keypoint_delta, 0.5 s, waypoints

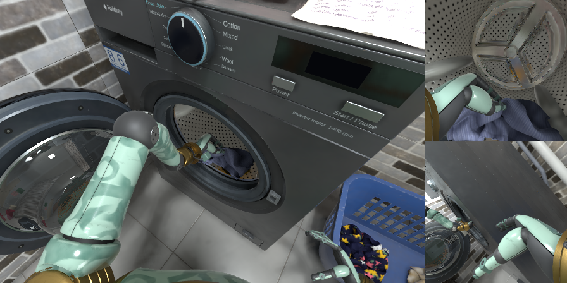R 260 585 87, -99 -4 15, 15 -13 98, 81, tips 13 -10 103, 18 89 104, 3 90 105. L 32 542 401, 75 66 10, 1 13 -99, 0, tips 13 -29 105, 14 -40 105, 5 -38 53. Camera 939, 0 78 62, 100 0 0

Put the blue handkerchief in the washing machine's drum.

R500500500 L556554550490508519489505518t504471486i506527483m500500500
